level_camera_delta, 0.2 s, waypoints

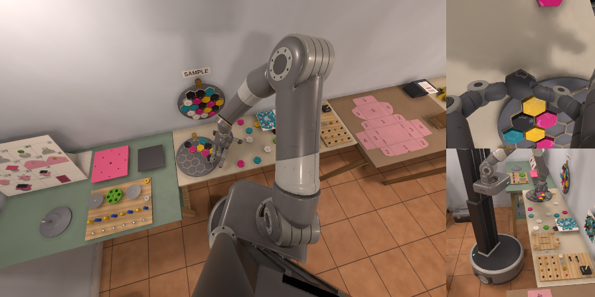R 4 831 399, -2 100 -5, -40 -5 -91, 36, tips 0 -31 158, 30 112 167, 0 28 160, -30 112 167. Base. Head 19 64. Camera 877, 0 90 43, 100 0 0

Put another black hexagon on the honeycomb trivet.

R453493514500497500485t500502499i500505496m500496499r500500500 B500500500 E500500
